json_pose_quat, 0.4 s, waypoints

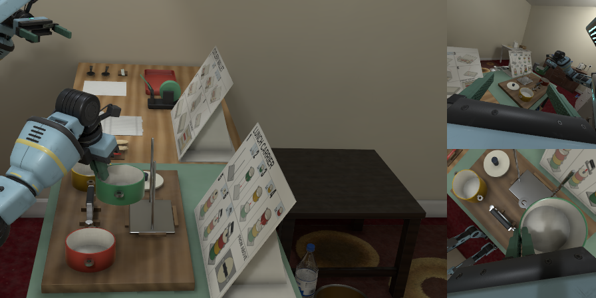R 522 -218 190, 22 34 -92, 85 -53 1, 5. L 344 382 351, 66 -75 -7, -74 -67 5, 110. Base. Camera 588 -1605 883, 14 90 -41, 99 -12 8
{"right": {"position": [0.522, -0.218, 0.190], "rotation": [0.097, -0.856, -0.474, -0.181], "gripper": 0.005}, "left": {"position": [0.344, 0.382, 0.351], "rotation": [0.294, 0.674, -0.284, 0.615], "gripper": 0.110}, "base": [0.000, 0.000, 0.000]}

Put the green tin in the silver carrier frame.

{"right": {"position": [0.523, -0.143, 0.243], "rotation": [0.102, -0.851, -0.482, -0.181], "gripper": 0.000}, "left": {"position": [0.344, 0.383, 0.351]}}
